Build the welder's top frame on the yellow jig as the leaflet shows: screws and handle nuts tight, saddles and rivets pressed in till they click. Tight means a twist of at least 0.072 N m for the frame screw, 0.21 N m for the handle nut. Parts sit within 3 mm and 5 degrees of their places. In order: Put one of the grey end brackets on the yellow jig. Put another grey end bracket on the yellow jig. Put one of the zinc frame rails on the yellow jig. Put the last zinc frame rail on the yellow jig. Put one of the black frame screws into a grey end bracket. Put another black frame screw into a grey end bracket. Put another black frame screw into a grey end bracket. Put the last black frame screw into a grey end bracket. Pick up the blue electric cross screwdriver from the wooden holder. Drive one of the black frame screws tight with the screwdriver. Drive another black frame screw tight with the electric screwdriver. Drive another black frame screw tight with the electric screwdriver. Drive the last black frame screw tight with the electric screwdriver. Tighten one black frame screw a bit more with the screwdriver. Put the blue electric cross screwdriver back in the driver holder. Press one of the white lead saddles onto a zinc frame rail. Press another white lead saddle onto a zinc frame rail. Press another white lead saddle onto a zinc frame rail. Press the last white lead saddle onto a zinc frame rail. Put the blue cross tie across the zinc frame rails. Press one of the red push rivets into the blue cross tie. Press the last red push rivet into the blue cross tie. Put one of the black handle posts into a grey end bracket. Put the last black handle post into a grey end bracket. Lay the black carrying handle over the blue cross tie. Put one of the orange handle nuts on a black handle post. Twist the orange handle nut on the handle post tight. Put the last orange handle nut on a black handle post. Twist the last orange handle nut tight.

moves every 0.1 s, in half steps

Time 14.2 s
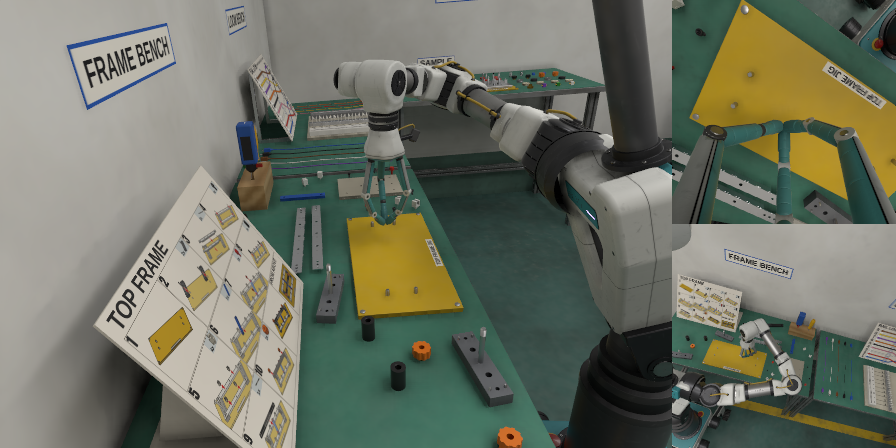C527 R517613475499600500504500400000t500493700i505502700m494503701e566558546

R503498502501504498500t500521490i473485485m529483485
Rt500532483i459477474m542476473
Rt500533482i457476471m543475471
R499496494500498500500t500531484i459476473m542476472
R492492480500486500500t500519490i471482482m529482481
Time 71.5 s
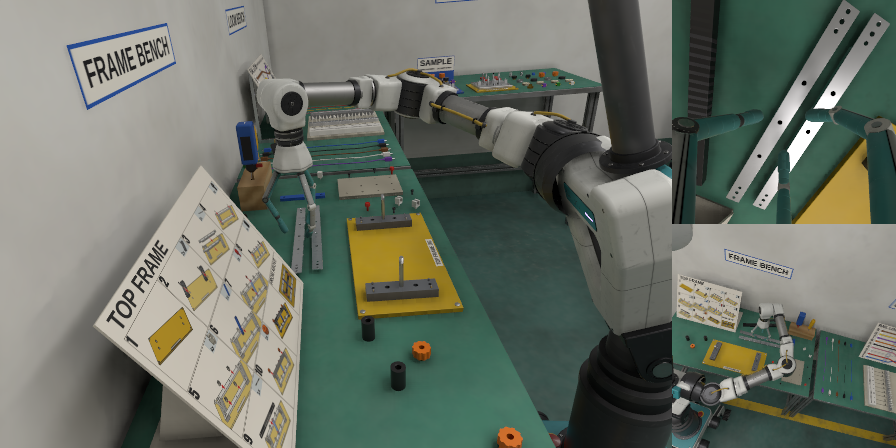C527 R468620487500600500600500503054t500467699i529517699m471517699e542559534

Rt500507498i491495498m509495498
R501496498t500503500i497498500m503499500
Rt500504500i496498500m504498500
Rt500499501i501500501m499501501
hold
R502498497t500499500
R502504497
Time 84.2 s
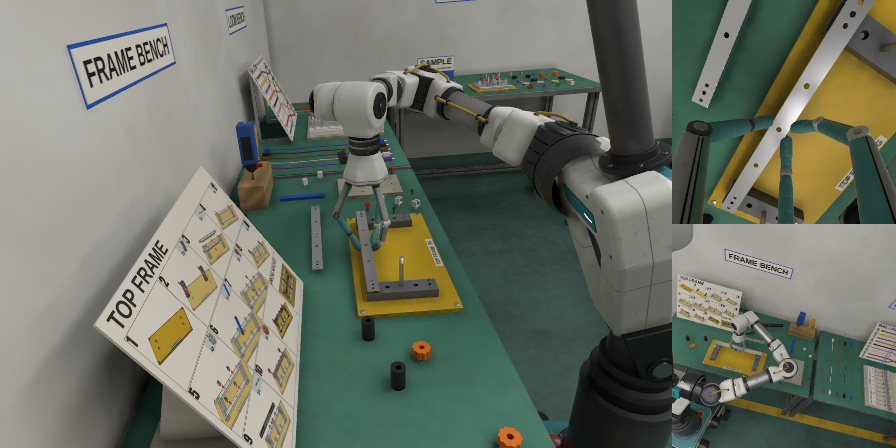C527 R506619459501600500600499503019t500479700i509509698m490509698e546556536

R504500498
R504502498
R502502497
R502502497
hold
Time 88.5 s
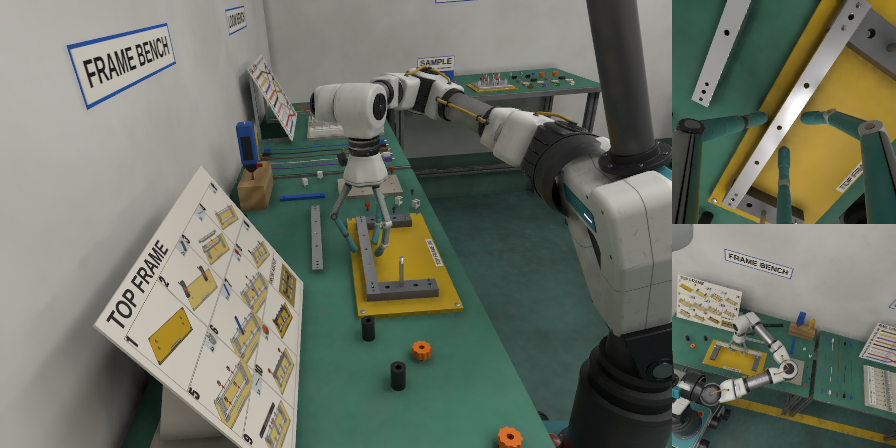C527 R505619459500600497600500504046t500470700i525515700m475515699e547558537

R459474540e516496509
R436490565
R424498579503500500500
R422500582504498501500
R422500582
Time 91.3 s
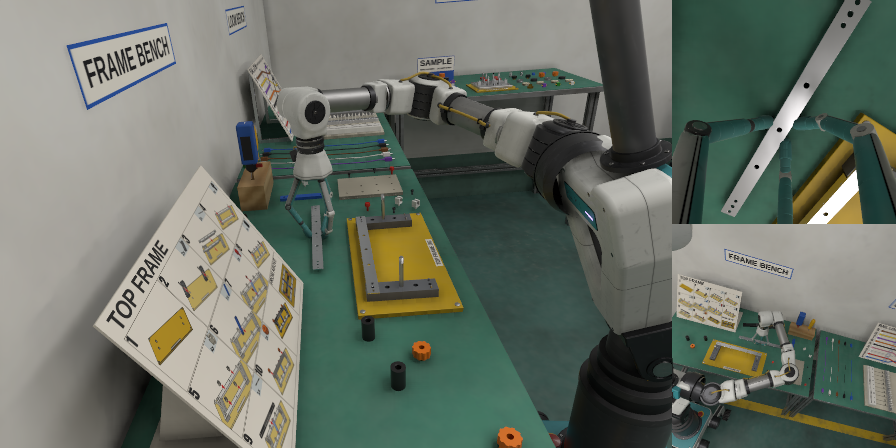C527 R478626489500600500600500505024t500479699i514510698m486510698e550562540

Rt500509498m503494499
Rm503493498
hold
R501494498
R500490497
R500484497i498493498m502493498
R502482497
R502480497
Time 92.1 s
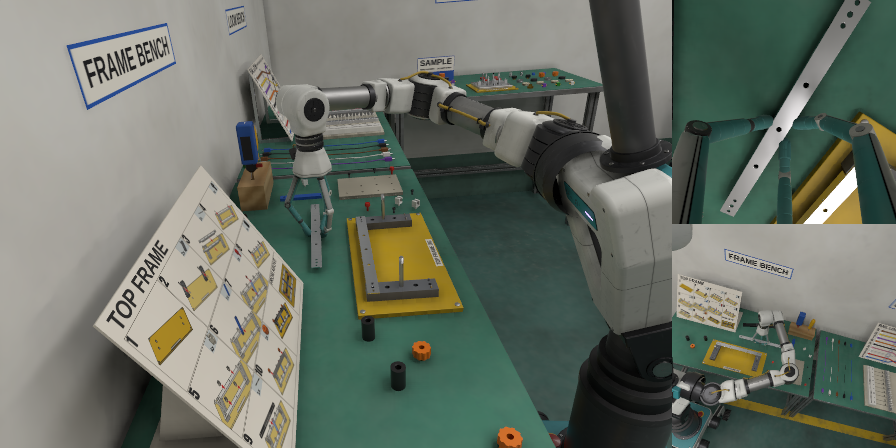C527 R478624489500600500600500505024t500479699i515509698m486509698e550562540

R502480497
R501484498
R501488498i499494499m501493499
hold
hold
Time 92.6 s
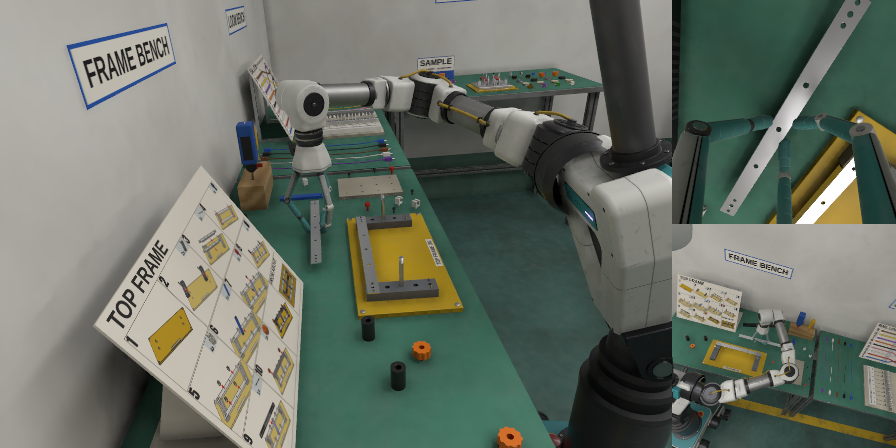C527 R478622489500600500600500505024t500479699i515509698m485509698e550561539

hold
R507488493
R514480488
R521468481
R527460475
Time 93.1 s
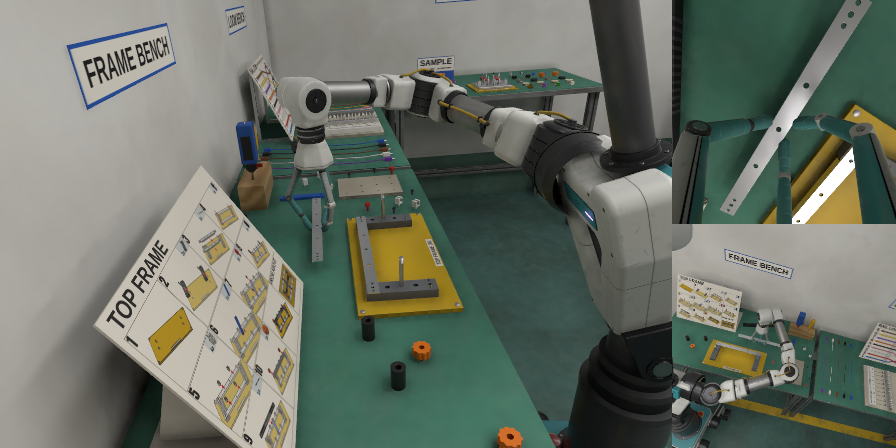C527 R479619487500600500600500505024t500479699i515509698m485509698e550560539

R535448468
R542440461
R550438457e502476497
R557444455
R561450455501502498500
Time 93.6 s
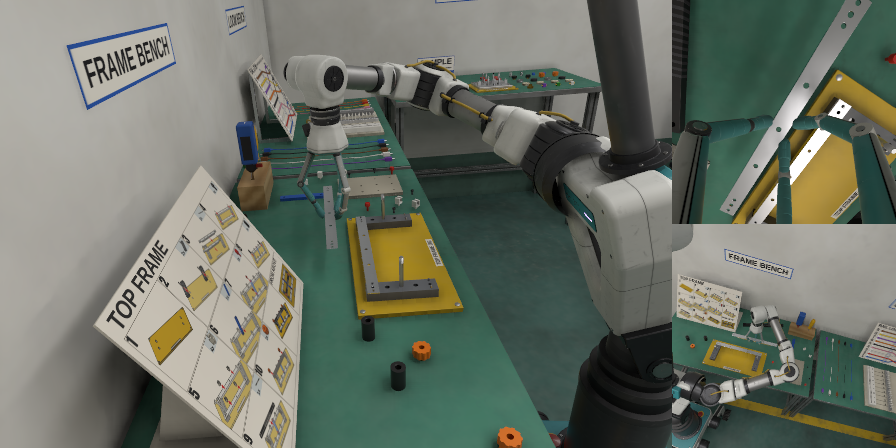C527 R488608479500600500600500505024t500479699i515509698m485509698e551555539

R567454454
R571458452
R572464453498502499500
R573472459e513484502
R580482464
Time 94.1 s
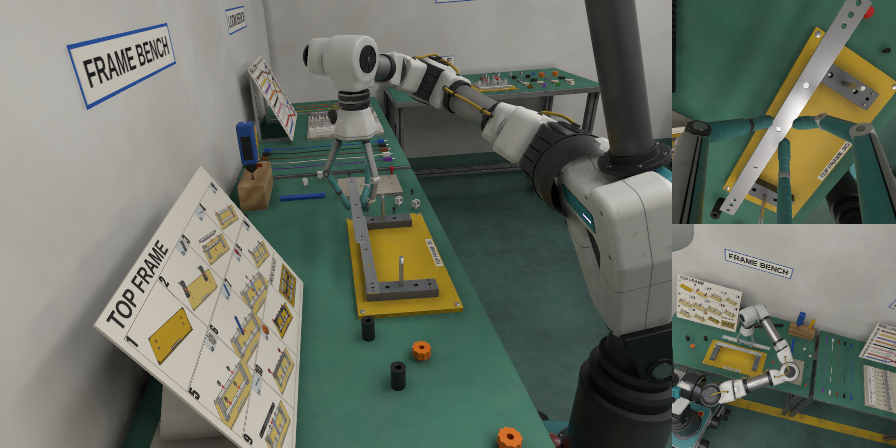C527 R502600470500600500600500503024t500479699i515509698m485509698e552551538

R583490466
R586496468
R585498470
R585500470501500498500
R580514474
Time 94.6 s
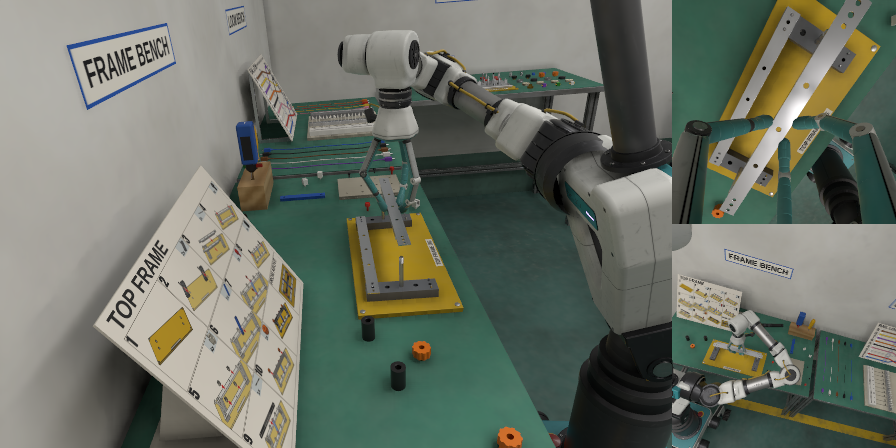C527 R522599462499600500600501503024t500479699i515509698m485509698e555550540

R568532480e518508513
R548546488
R529550494
R513552495
R505550496
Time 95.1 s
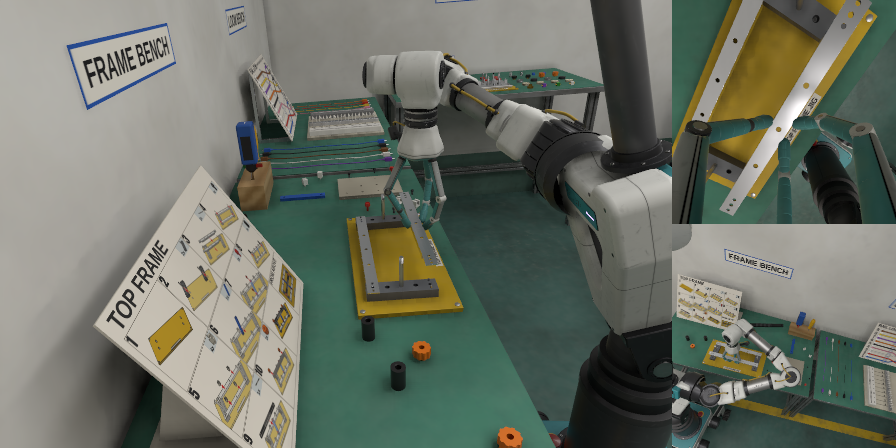C527 R532609460500600500600500503024t500479699i515509698m485509698e557552541

R502544497
R501538498
R501530498
R501520498
R501510498
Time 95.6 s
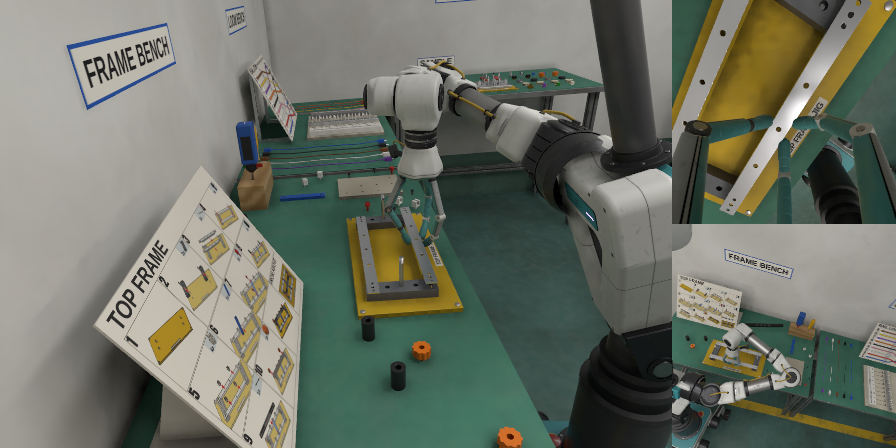C527 R532618460500600500600500503024t500479699i515509698m485509698e557556542

hold
hold
hold
R502498497
R502500497
R502502497
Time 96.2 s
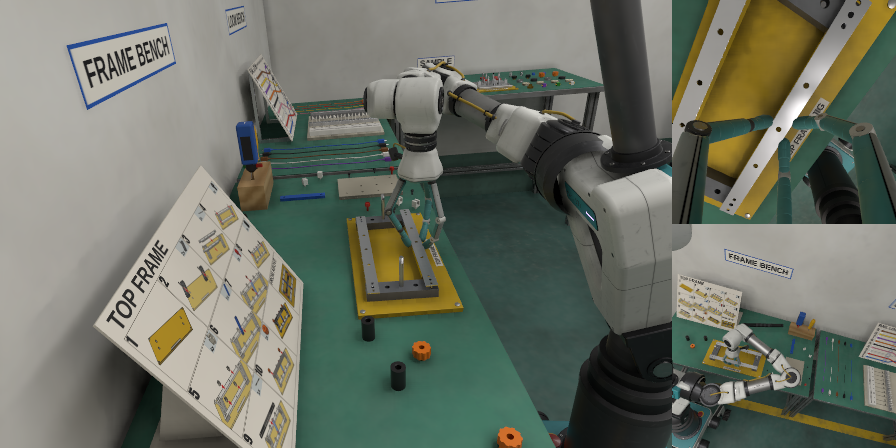C527 R532619459500600500600500503024t500479699i515509698m485509698e557557542

R501502498
hold
R501500498
R501500498502500501500
hold
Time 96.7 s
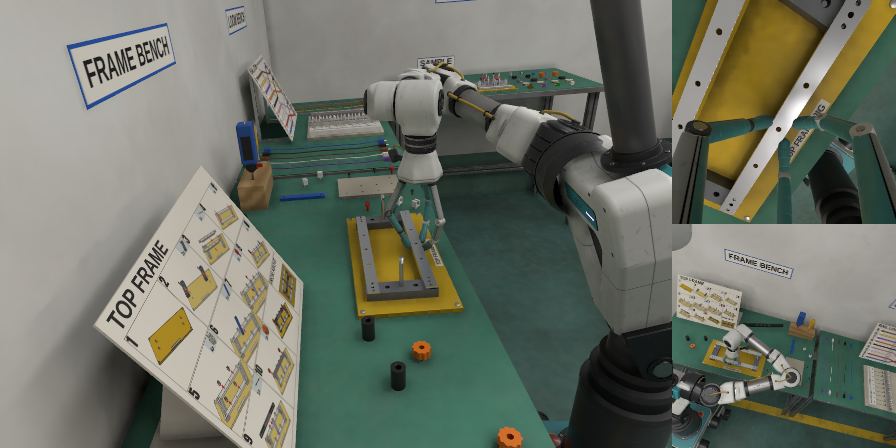C527 R532620460500600501600500503024t500479699i515509698m485509698e557557542

hold
R502496497
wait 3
R501500498
R501500498498500499500
R504502498
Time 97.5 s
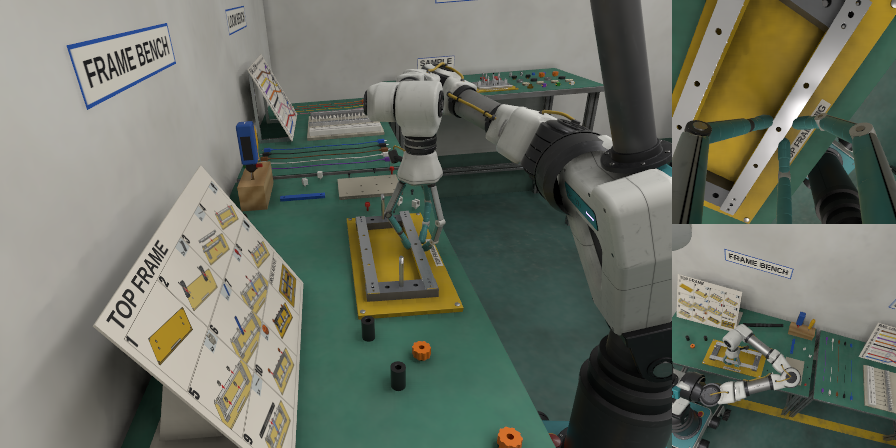C527 R532620460500600501600500503024t500479699i515509698m485509698e557557542

R504500498497500500500
R504500498
R501500498
R501502498
hold
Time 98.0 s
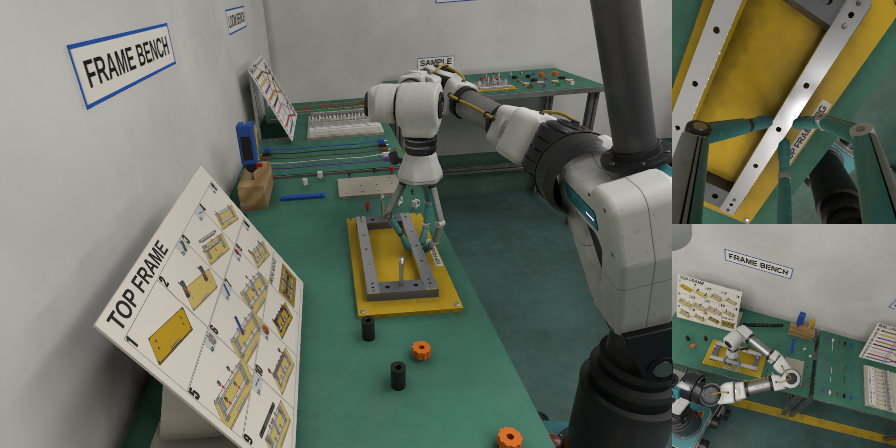C527 R532621460500600499600500503024t500479699i515509698m485509698e558558543

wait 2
Rt500505499i500497500m500497500
Rt500499500i500500501m500500501
Ri501500500m499500500
Rt500499500i502501500m498501500
Rt500498500
Rt500497500i503501500m497501500
Rt500496500i506503500m494503500
hold
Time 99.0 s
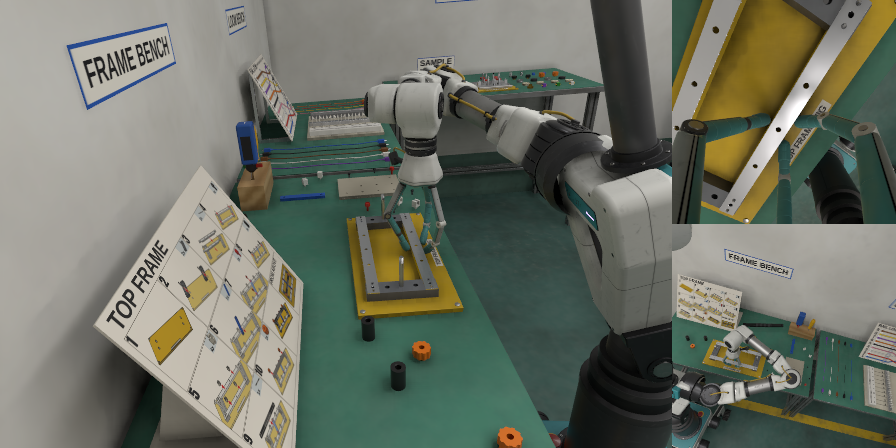C527 R532621460500600499600500503034t500474700i518511699m482511699e558558543

Rt500499500i505502501m495502501
hold
hold
hold
R502476497
R503454502e517486507
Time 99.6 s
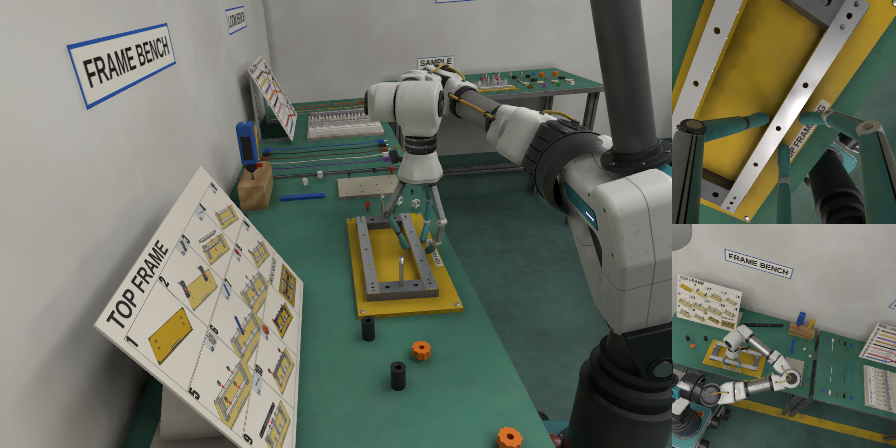C527 R532620460500600499600500503041t500472700i523514700m477513700e558558543

R501440530500502500500
R500438562
R497440586
R498444596
R495454600503500500500
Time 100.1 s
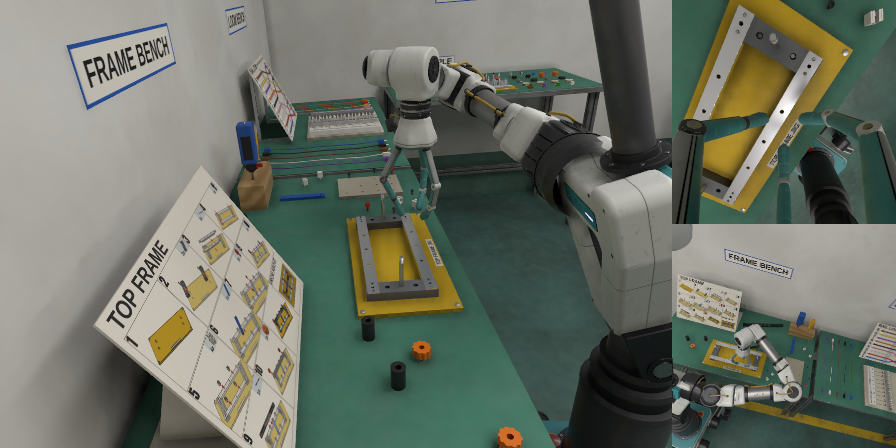C527 R532608473500600499600500502041t500472700i523514700m477513700e572559548

R491464602
R486478606
R484488609
R483496610
R483504610
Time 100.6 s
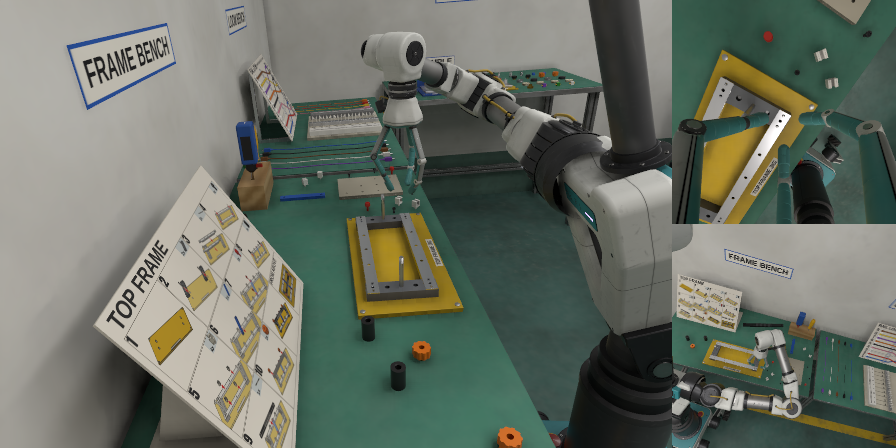C527 R528603500501600499600499502041t500472700i523514700m477513700e588567552

R480526601
R480548584
R485542553
R493522524
hold
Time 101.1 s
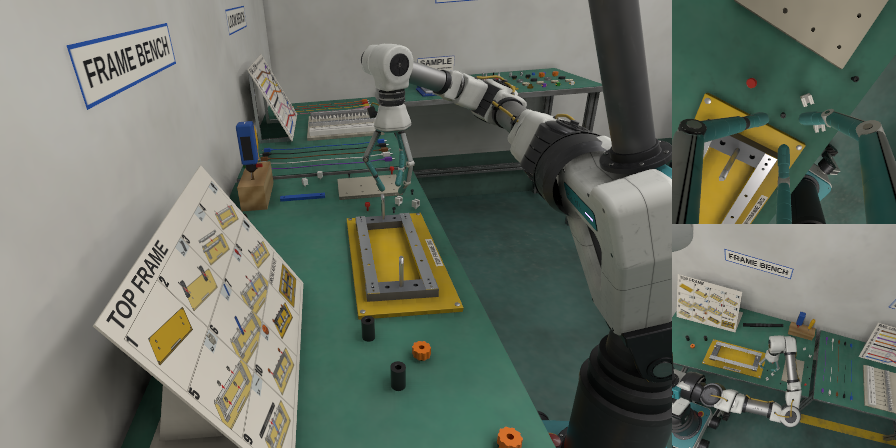C527 R525610515501600499600499502041t500472700i523514700m477513700e597571553

hold
hold
R502514497t500505500i495497500m505498500
R503530495
R503544495t500505500i495497500m505497500
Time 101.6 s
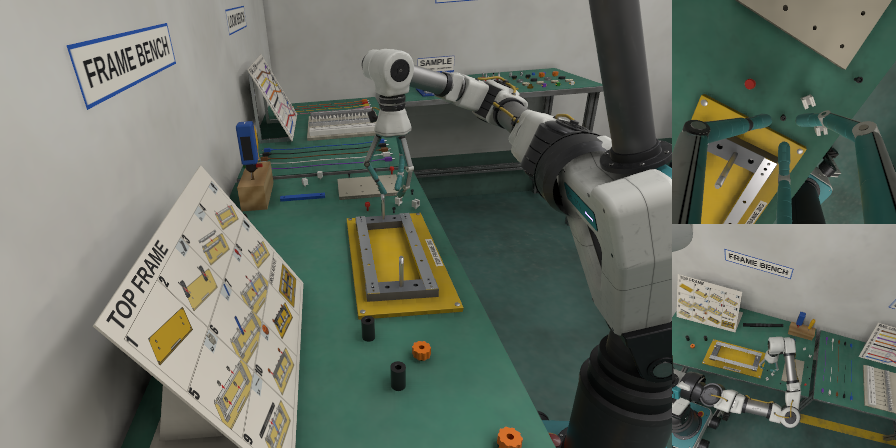C527 R525614514501600500600499502032t500477700i519511700m481511700e598572553

R502542497t500501500i499499500m501499500
R501528498t500505498i494496498m506496498
Rt500503500i498499500m502499500
Rt500502499i497498499m503498499
Rt500505499i493496498m507496498
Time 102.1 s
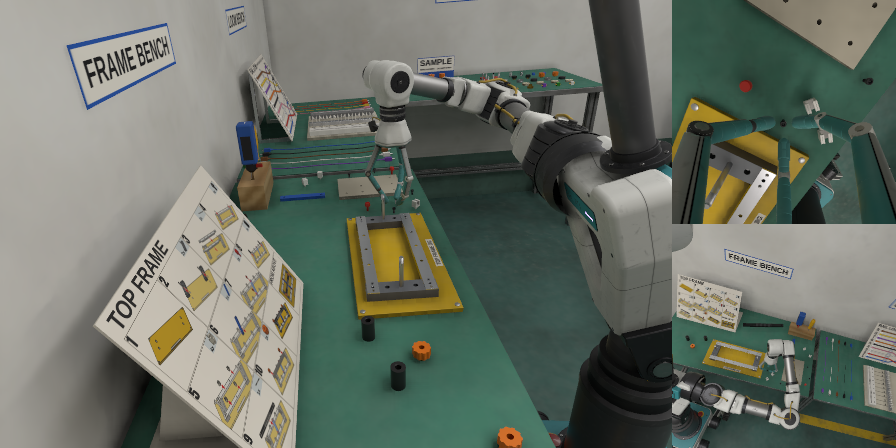C527 R525619514500600500600500502023t500481699i515508699m485509699e600573553

Rt500500501i499500500m501500500
R502498497t500503500i496498499m504498499
R502504497t500501501i502501502m498501502
R501512498t500502499i498499500m502499500
R501516498t500505498i493496498m507496498
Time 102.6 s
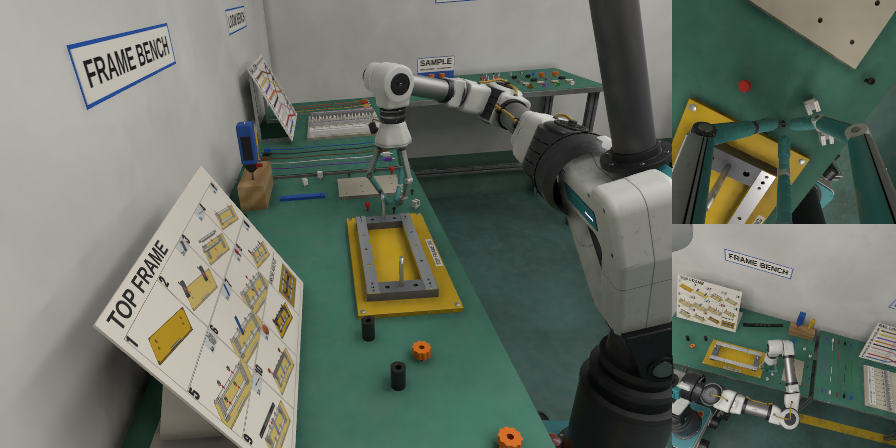C527 R525621514501600500600499502015t500485699i511506699m489507699e600573553

R500518497t500501500i499500500m501500500
R501516496t500503500i496498499m503498499
R501516496t500497502i504502502m496502502
Rt500498501i504502501m496502501
Rm496502502
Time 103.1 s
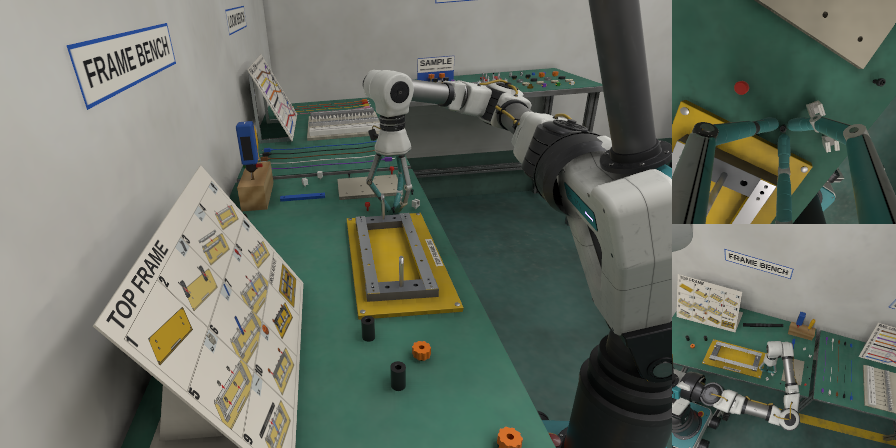C527 R525624514501600500600499502014t500485699i511506699m489507699e601574553

hold
hold
hold
hold
hold
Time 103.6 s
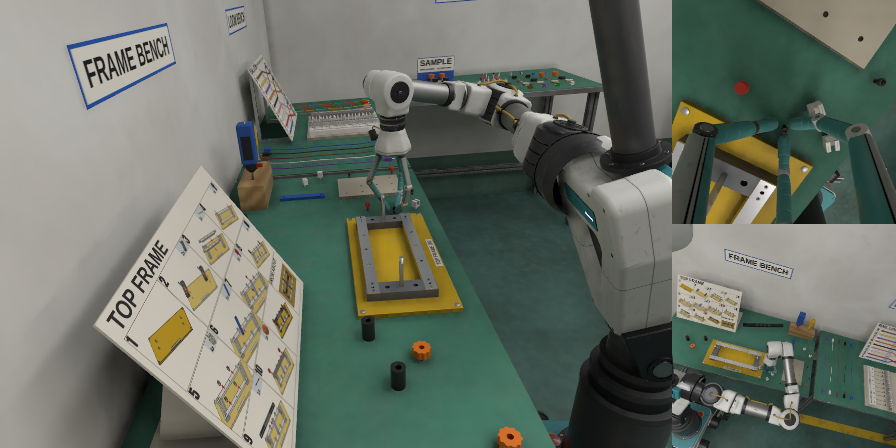C527 R525624514500600500600500502016t500485699i512507699m487507700e601574553

hold
hold
hold
hold
hold
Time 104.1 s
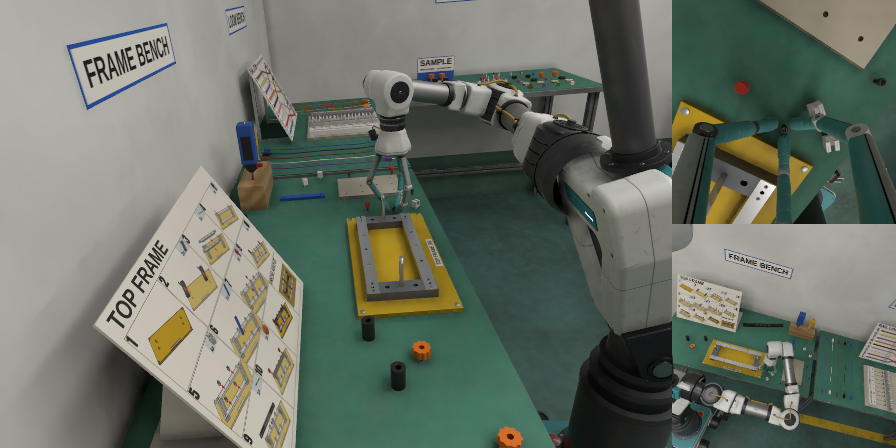C527 R525624514500600500600500502016t500485699i512507699m487507700e601574553

hold
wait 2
Rt500501500m502499499
Rt500505500i497498500m505497499
Rm505497500
Rt500505500i497498500
